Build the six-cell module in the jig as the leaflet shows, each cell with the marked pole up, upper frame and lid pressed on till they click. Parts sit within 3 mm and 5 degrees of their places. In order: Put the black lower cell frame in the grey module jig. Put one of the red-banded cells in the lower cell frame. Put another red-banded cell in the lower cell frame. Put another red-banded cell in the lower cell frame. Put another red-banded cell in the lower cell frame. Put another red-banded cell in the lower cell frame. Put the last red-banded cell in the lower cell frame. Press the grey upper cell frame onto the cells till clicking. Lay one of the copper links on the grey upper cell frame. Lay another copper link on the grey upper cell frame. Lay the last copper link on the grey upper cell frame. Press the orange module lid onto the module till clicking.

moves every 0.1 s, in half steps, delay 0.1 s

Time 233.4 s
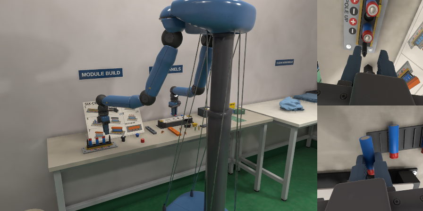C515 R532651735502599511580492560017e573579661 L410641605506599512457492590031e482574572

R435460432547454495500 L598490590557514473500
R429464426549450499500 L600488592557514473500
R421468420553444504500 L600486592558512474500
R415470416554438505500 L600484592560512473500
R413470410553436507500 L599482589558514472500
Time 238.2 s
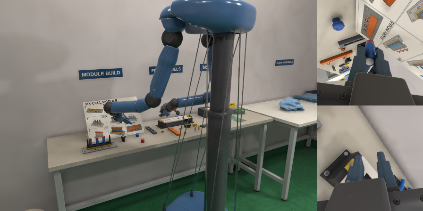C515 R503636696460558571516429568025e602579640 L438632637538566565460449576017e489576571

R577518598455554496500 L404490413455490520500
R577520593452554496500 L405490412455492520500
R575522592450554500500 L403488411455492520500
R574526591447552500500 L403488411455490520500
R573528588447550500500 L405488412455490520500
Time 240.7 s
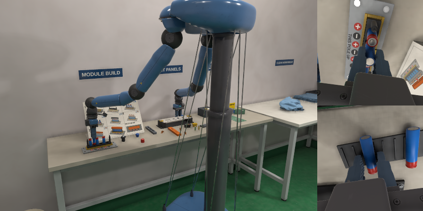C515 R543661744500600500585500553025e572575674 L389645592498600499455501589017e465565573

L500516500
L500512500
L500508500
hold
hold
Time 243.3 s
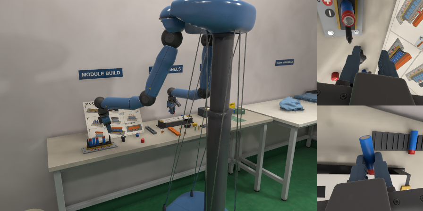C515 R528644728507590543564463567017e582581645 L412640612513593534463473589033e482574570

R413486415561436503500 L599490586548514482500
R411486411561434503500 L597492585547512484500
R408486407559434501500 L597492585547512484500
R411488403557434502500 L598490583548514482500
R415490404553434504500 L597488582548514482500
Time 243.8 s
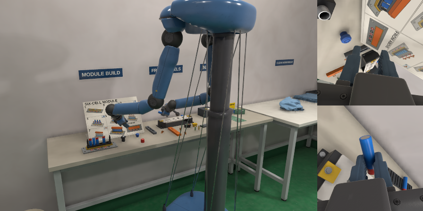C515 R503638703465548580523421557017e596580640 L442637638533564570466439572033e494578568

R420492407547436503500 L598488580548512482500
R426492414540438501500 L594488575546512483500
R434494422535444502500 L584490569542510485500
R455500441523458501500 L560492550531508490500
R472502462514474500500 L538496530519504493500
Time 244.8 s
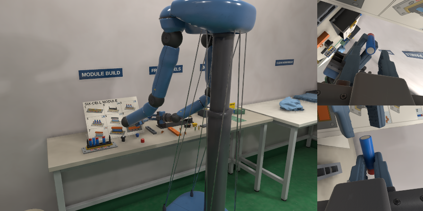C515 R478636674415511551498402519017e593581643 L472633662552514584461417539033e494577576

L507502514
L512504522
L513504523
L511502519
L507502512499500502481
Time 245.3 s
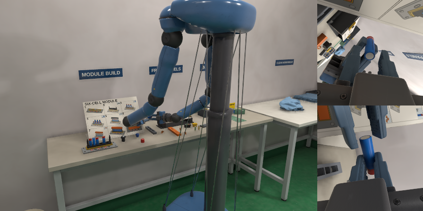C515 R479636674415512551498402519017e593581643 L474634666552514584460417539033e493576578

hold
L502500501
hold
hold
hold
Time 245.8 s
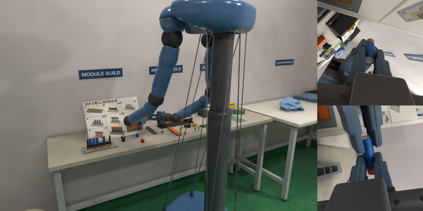C515 R479636674415511551498402519017e593581643 L476634668552515584461417540017e493576578

R500498500500500500515 L500498500500500500496
hold
hold
R501500498
L500500500
R505500496 L497500501
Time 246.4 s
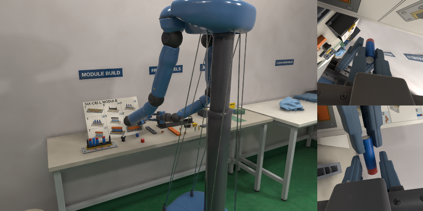C515 R479636674415511551498402519032e593581643 L476634668552515584461417540017e493576578

R513498495 L493500503
R526496494498504499500 L483500500497498501500
R537496499493508500493 L472498491491498503500
R553498529481520499500 L451496465479498510500
R566502564469534499500 L429494437468496515500
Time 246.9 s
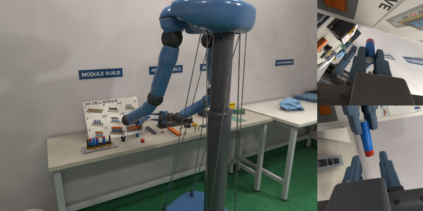C515 R484635673416513553498402521032e598580643 L472634668551519584461418542017e492576578

R576504588461546498500 L415492418459492518500
R581506601455552499500 L409492410453492519500
R583508606452554496500 L405492405452490518500
R584510608452556496500 L402490402451490520500
R585512603451556498500 L402490402451488520500
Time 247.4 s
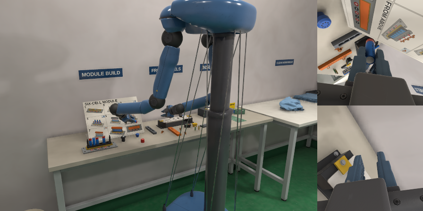C515 R505636696444539573512417554025e607578637 L449632646540556572470433568017e495578570

R587514600449554497500 L401490404449486519500
R585516596446552497500 L399490403446484519500
R584518593445552499500 L399488400444482518500
R585520592443550498500 L399486400444480518500
R585524589442548497500 L401486404445480521500
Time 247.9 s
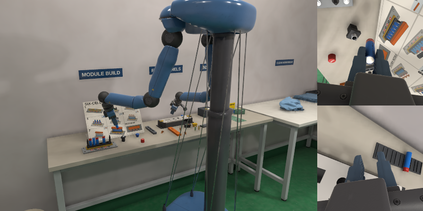C515 R528641723480575563544449574025e596580632 L422630619519590540468467589017e486576570

R585526589441548499500 L411488411449480519500
R584526586441550499500 L423492424456482516500
R582526579442548500500 L451504450472490510500
R573524571448542499500 L477514477485496504500
R551524549462528499500 L493516493
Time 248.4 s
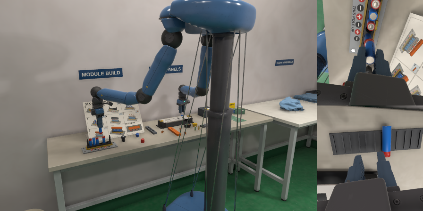C515 R550648745498598519576489564025e578579660 L400628598501600503455498589017e476571572

R528526526479516498500 L498512499499500502500
R512522508
R503514499500502500500
R501506498
R500502500500500500500
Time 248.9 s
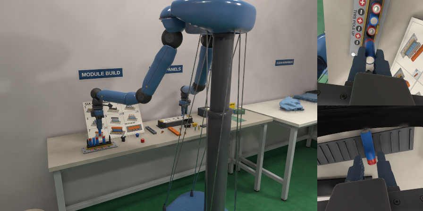C515 R558655752500600500585500553025e576574677 L399631597500600500455500589017e475571573

hold
hold
hold
hold
R501502498 L501506498
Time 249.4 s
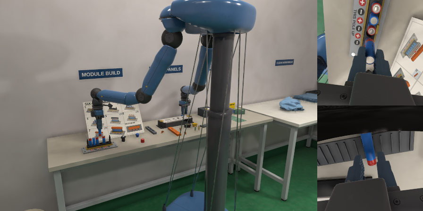C515 R557655752500600500585500553025e576574678 L399631597500600500455500589017e475571573

R500506500 L501516498
R500512500 L501530498
R500518500 L500544500
R500520500 L500548500
R500520500 L500544500
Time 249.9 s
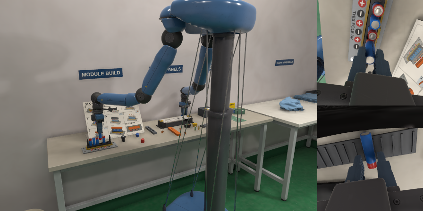C515 R557658752500600500585500553025e576573679 L399639597500600500455500589017e475570573

R500514500 L500534500
R500508500 L502526501
L503520499
L501516498
L500512500
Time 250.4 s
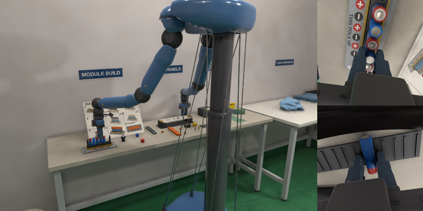C515 R557661752500600500585500553025e575573680 L399647597500600500455500589017e473570573

L500508500
hold
hold
R500500500500500500489 L500502500500500500513
hold
hold
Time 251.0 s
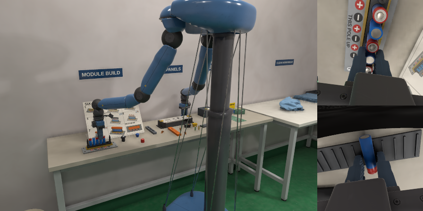C515 R557661752500600500585500553025e575573680 L399648597500600500455500589017e473569573

hold
hold
R500500500500500500496
R500496500 L501494498
R500490500 L501488498
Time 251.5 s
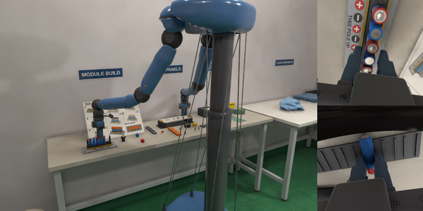C515 R557661752500600500585500553017e575573680 L399649597500600500455500589030e473569573

R498478499 L502480501
R496468495504496501500 L505470503
R482464483517488500500 L518466517508502496503
R461466464536474497500 L537470535519506493500
R442466446553460497500 L561480556531508490500
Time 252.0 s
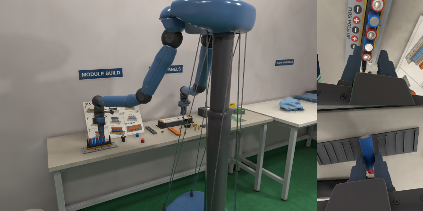C515 R555655751500600506582497556017e576576673 L401643599501600502455498589030e475571573

R426466431565450496500 L582488575541512486500
R417466422572446498500 L594490585544514484500
R414466420573444499500 L598488590546514483500
R416468424568446500500 L593488587546512483500
R422472430557450502500 L583490578542510485500
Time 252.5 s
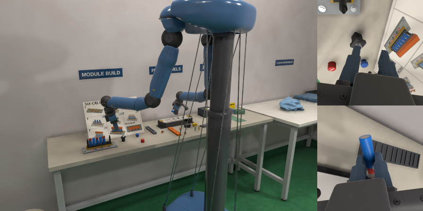C515 R536646733489580559551454572017e589581636 L423638618516592536463471588033e488576570

R428476432551454503500 L573492571538510487500
R432478432548458501500 L569490566535510487500
R433478431545460501500 L567490562535510487500
R433478431542460502500 L568490560535510487500
R434480426542458502500 L571490563535510487500
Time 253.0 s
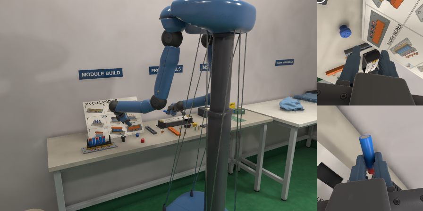C515 R515638713457542580522419555017e604579632 L445635639532569565466444576033e497579568

R433478424545458501500 L574488565535510487500
R430476419547456503500 L577486569538510487500
R422476411549452502500 L587484575542512485500
R428478413547454503500 L592484579546512483500
R448484434535466502500 L588484577546512483500
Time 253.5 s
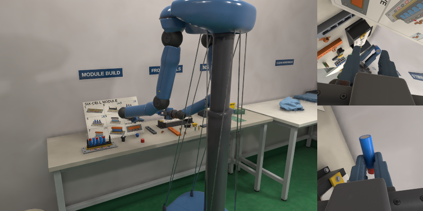C515 R495632690425509566507402521017e603579639 L467631658547537580465425556033e501579569

R468490462522480500500 L576486566539510485500
R486494485 L555490547528508490500
R497498498 L533494527516504494500
L514496512507502497500
hold
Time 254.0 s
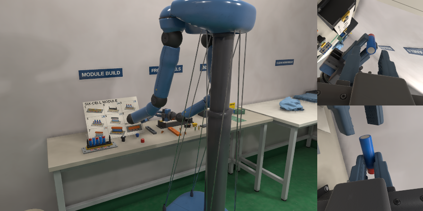C515 R490630683417500556505400508017e600580640 L483629671556510583460416537033e498578577

hold
hold
L504502508
L509502516
L513504523
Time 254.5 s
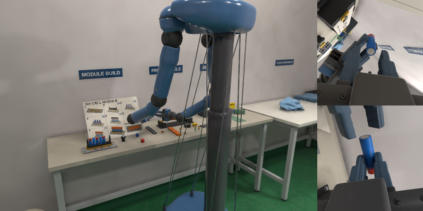C515 R490630683418500557505400508017e600580640 L483629672556510582460416537033e497578578

L515504527500502500500
L512504522
L505502513500500500481
L504500505
R501498498502498501500
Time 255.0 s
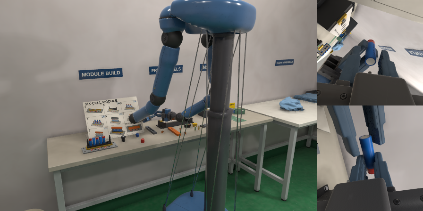C515 R490630683418500557505400508017e600580640 L486630678557510582460416537033e496576582

hold
R500500500500500500500 L500500500
hold
R498498499500500500515
L500500500499500502496
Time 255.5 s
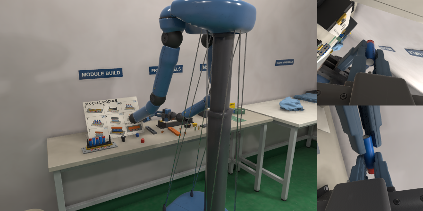C515 R490630683417500556505400508017e600580640 L486630678556510582460416537017e496576582

R500498500
hold
hold
hold
hold
hold
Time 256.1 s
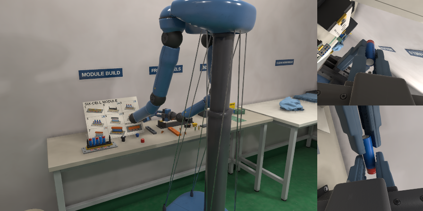C515 R490630683417500556506400508021e600580640 L486630678556510582460416538017e496576582

R501500498
R506500494 L497498501
R514500490 L494498501
R526502484498500499500 L487500501498500499500
R537506474494498498500 L478500497494498501500
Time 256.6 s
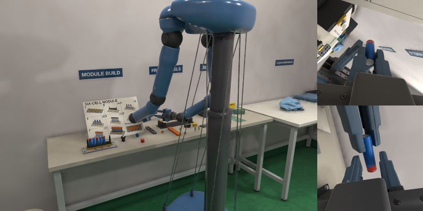C515 R491630682417500556505400508032e601580640 L486630678556511582461416538017e496576582

R546518464485492494500 L459498475483496508500
R549526460478486490500 L438500449471492511500
R541524465481486492500 L424498427461488515500
R525516474486490495500 L417498415454486517500
R512508486492496497500 L412498409452486518500
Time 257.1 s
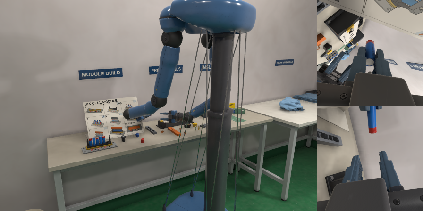C515 R502635673413512548499402522032e614576641 L472630668550532581464423552017e499578574

R502504497 L409500410450486517500
L409500410450486517500
L410498408450486517500
L410496405452486518500
L411496403452486518500
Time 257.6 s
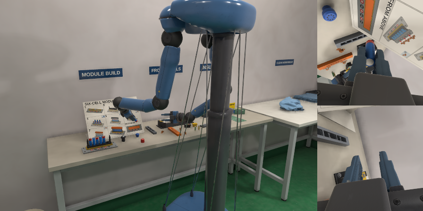C515 R504636671413515546497403525032e616576641 L450629646533569565466444576017e499579569

L411494403450486517500
L409494402450486517500
L408492404452486518500
L411492406452486518500
L423494417456488516500
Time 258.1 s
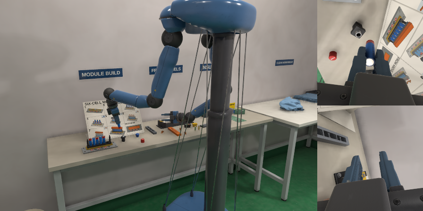C515 R504636671413515546497403525032e616576641 L423628617510596526460480589017e490577570

L439500433465492513500
L463508458478496507500
L483516482491498503500
L496516495
L500510500
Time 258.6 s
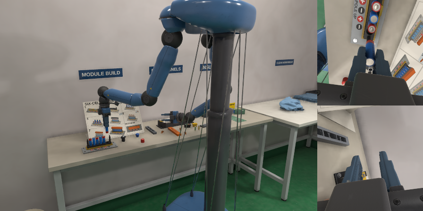C515 R504636671413515546497403525032e616576641 L409628602500600501455499589017e483574572

hold
hold
hold
L502506501
L502516501
L500532500
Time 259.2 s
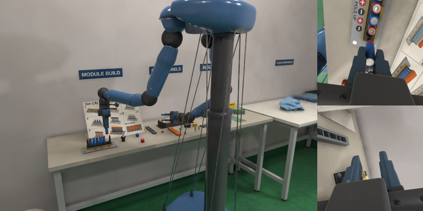C515 R504636671413515546497403525032e616576641 L409631602500600500454500589017e483574572

L500544500
L500548500
L500546500
L500536500499500502500
L500526500
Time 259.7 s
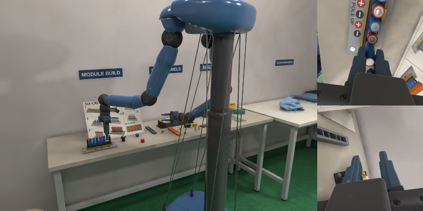C515 R504636671413515546497403525032e616576641 L409641602500600500454500589017e483574573

L500518500
L502518501
L502514501
L502508501
hold
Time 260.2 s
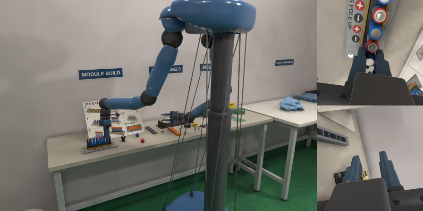C515 R504636671413515546497403525032e616576641 L409648602499600500454500589017e482574573

hold
hold
L502500501501500498513
hold
hold
hold
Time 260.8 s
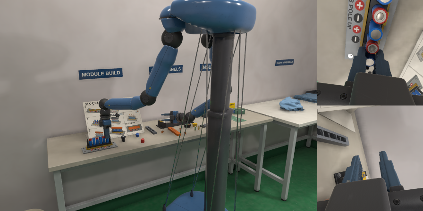C515 R504636671413515546497403525032e616576641 L409649602500600500454500589017e482574573

hold
hold
R507504497503498499500 L498494499
R519514493511498498500 L498488499
R522516493511498498500 L502478501500502500500
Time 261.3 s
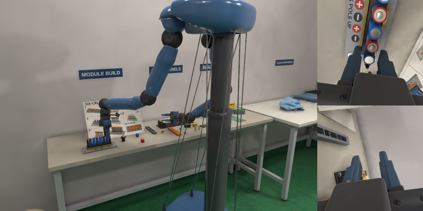C515 R505637671412514546496403523032e616576641 L409648602500600500455500589030e482574573

L507468504500504500500
L521466519500512500516
L544478539500526500500
L567494558500542500500
L585504574501552498500
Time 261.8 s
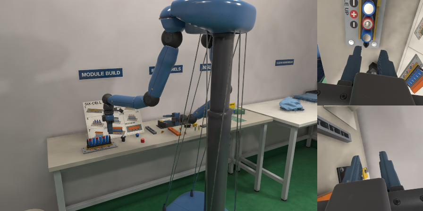C515 R507639670412513546495402519032e616576642 L416642608500600500468500595030e486575573

L595510584501558498500
L596512587501560498500
L594512585501560498500
R500500500 L593512587501560498500
L592514589501560498500
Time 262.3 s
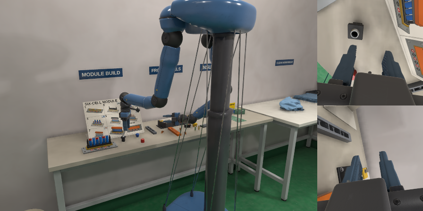C515 R507639670412513546496402519032e616576642 L441644631501600500523500597046e498578575

L594516590501560498500
L593516592501558498500
L590518592502558501500
L587516590502558501500
L586516587500556500500
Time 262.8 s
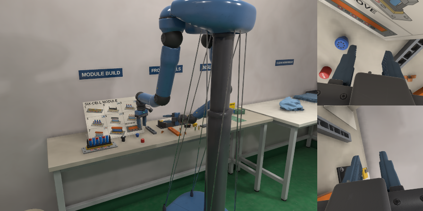C515 R507639670412513546495402519032e616576642 L467649655500600500572500570046e502577584

L571514574501546498500
L549508552501532498500
L527504528503518499500
L509500511
L502500501
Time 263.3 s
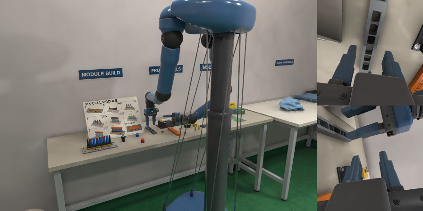C515 R507639671412513546496402519032e616576642 L481652669500600500590500544046e504573595

L500500500500500500500
hold
hold
L497514501
L497528501
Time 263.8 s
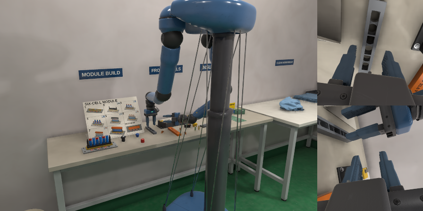C515 R507639670412513546495402519032e616576642 L481652670500600500590500544046e505573596

L498540499
L498544499
L498536499
L500522500500498500474
hold
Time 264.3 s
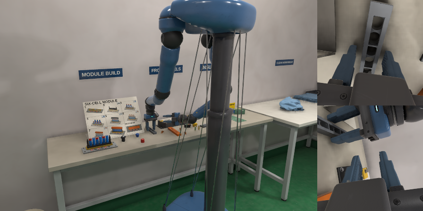C515 R507639670412513546495402519032e616576642 L481662669500600500590500544046e503571600

L500502500
hold
hold
hold
R502500501499502502497 L500498500
R505500503492510502500 L500494500500500500490
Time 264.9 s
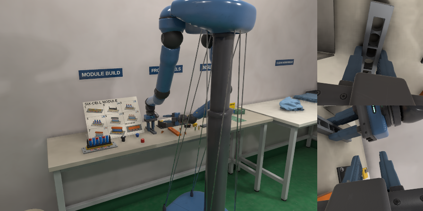C515 R507639670412513546495402519032e616576642 L481663669500600500590500544028e503571600

R512502508483520503500 L500486500
R519504511472530505500 L502478497
R525508512464540507500 L503474495
R530512513458546505500 L506470492500496500500
R535514516449556507500 L512464475500486500500
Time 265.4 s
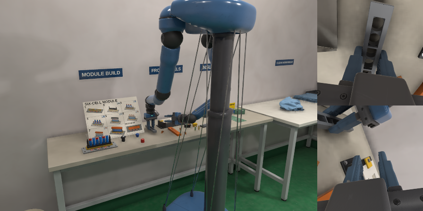C515 R511640673423520561506408538029e615576649 L481659669500600500590500544028e504572598

R542516516440566510500 L520458453500476500500
R547518512437570511500 L521458432500468500500
R547520510437572511500 L514460422500462500500
R546520507436572510500 L493464421499460502500
R544518506436570510500 L468470425499458502500
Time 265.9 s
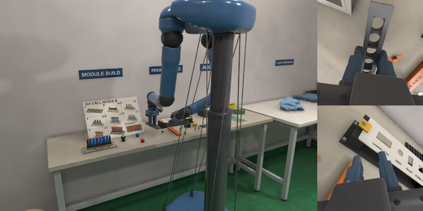C515 R522644677463554576546440565029e613576650 L485648655500600500577500564028e509579580

R544518503437570511500 L442478429500458500500
R540516501437570511500 L418484432500458500500
R538516497437570511500 L399488434498458499500
R537514496437568511500 L391490436497458501500
R535512495440566510500 L389490435499458502500
